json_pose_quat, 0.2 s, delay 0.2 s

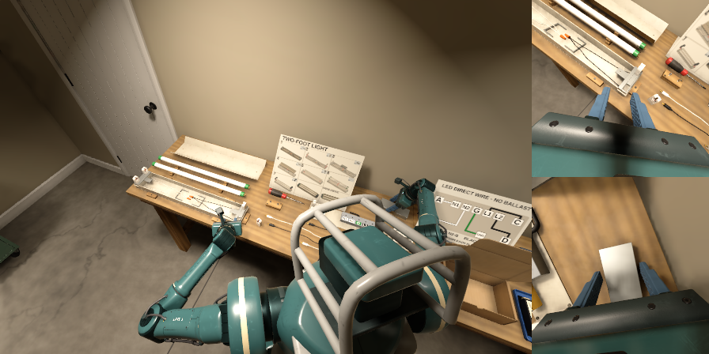R 522 -560 28, 22 26 -94, 74 -67 -1, 66. L 471 255 148, 74 -6 -67, -7 -100 1, 37. Base. Camera -70 192 1050, 64 -11 -76, -15 -99 1
{"right": {"position": [0.522, -0.560, 0.028], "rotation": [0.073, -0.901, -0.400, -0.154], "gripper": 0.066}, "left": {"position": [0.471, 0.255, 0.148], "rotation": [0.020, 0.913, -0.030, 0.406], "gripper": 0.037}, "base": [0.000, 0.000, 0.000]}

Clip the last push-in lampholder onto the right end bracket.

{"right": {"position": [0.523, -0.560, 0.028], "gripper": 0.026}}
